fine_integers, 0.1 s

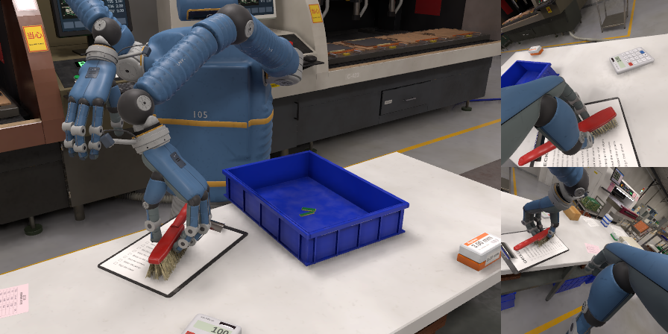R 571 -159 198, 0 0 -100, 100 0 0, 154, tips 26 -17 196, 37 167 198, 7 168 200, -22 168 194. L 843 115 66, 9 -22 -97, -7 -97 21, 33, tips 26 -45 198, 36 -104 199, 7 -104 199, -22 -102 193. Camera 1810 494 676, -91 -17 -39, -18 98 -1
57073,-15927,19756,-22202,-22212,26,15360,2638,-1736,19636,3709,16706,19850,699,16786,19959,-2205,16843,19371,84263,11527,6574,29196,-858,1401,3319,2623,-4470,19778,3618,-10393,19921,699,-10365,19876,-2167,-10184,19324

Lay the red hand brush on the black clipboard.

57102,-15925,19739,-22213,-22221,25,15360,2630,-1731,19637,3712,16702,19851,695,16783,19960,-2208,16840,19372,84236,11515,6559,29200,-849,1370,3655,2623,-4218,19776,3618,-10644,19922,701,-10618,19877,-2165,-10432,19327
